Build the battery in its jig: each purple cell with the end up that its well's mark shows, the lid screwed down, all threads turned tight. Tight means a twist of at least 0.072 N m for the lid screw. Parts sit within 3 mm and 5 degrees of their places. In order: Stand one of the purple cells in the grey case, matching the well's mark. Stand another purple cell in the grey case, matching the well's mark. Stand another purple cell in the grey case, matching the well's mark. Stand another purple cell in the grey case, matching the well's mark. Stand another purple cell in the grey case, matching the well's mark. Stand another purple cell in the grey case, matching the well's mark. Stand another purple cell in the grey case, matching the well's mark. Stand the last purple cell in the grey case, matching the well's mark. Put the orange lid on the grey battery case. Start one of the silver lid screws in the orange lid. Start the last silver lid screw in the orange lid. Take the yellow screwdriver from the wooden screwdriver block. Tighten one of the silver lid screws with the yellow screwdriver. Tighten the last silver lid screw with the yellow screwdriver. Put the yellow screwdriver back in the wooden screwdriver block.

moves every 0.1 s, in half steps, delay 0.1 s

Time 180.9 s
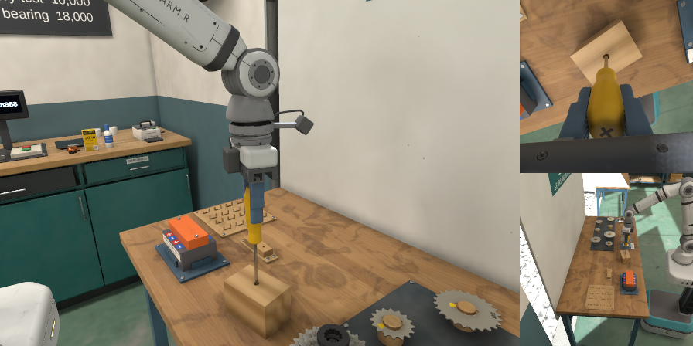C518 R498563377498600499532500405027e429457339

R500550500
R500550500
R500546500
R500536500
R500522500
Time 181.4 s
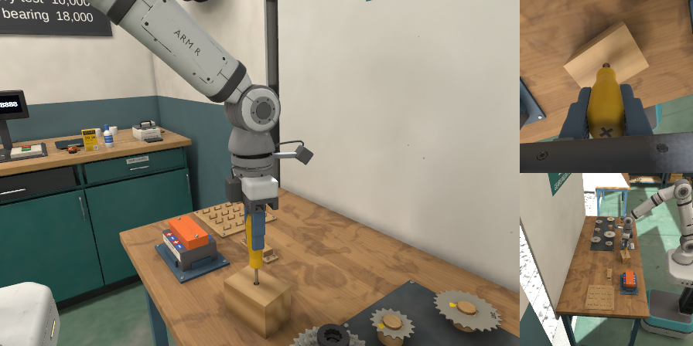C518 R498577377497600499532500405027e435460343

R500510500
hold
hold
R500504500500500500519
hold
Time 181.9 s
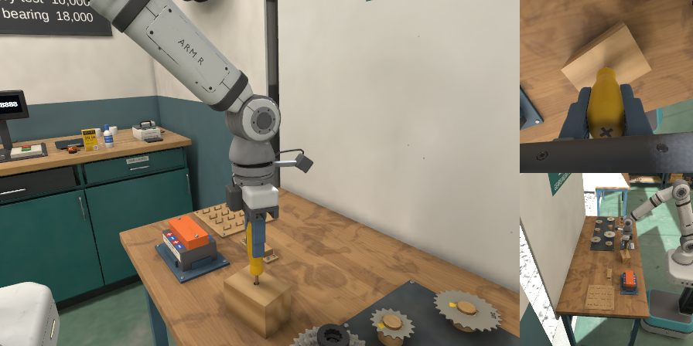C518 R498579377498600499532500405027e436460343

hold
hold
hold
hold
R500488500
R498466499
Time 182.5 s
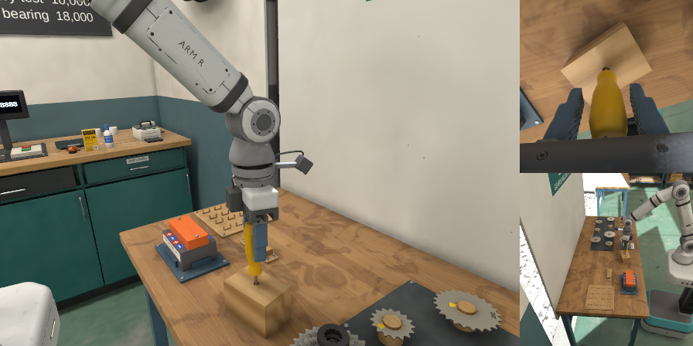C518 R498579377498600499532500405046e436461343

R498444499
R498434499
R497428498501500498500
R492428495502500497500
R474440485506500487540
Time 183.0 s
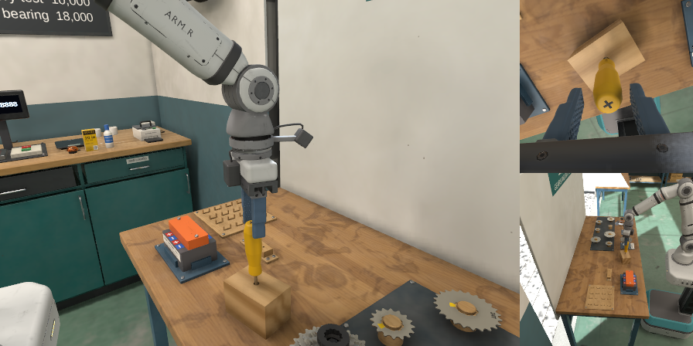C518 R498566377498600500532500405046e429457339

R454464475515500474540
R438484467521500464540
R433496464524500456533
R441500467521500459500
R449498472515500469500
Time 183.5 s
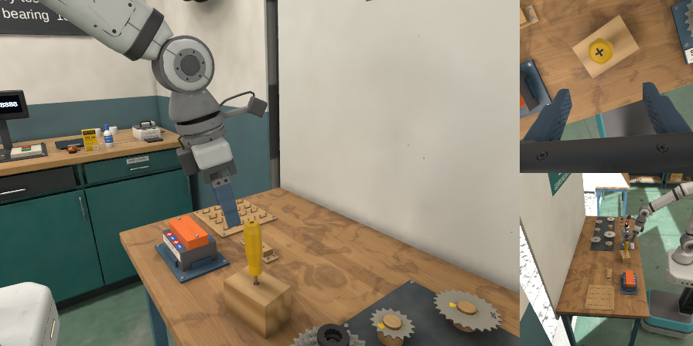C518 R486558370522597513532505406075e404451325

R467496481509500482500
R484498492
hold
hold
hold
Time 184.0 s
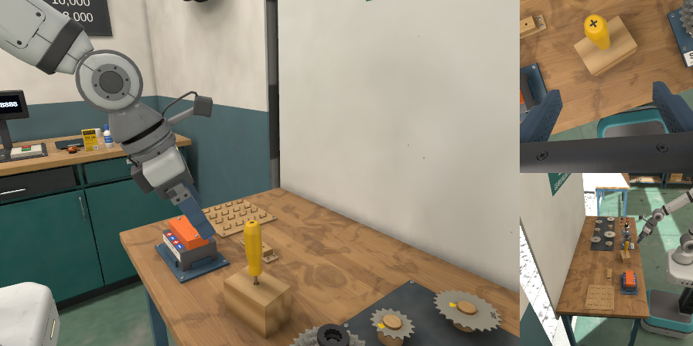C518 R479557366537591520534508406090e389452318

hold
hold
hold
hold
hold
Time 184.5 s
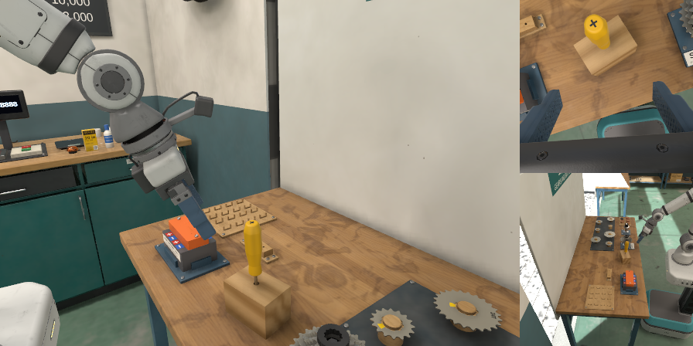C518 R479557366536591520534507406090e389452318

hold
hold
hold
hold
hold
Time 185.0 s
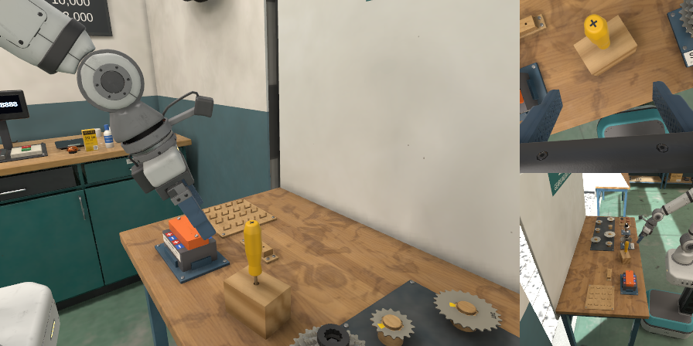C518 R479557366536591520534507406090e389452318

done
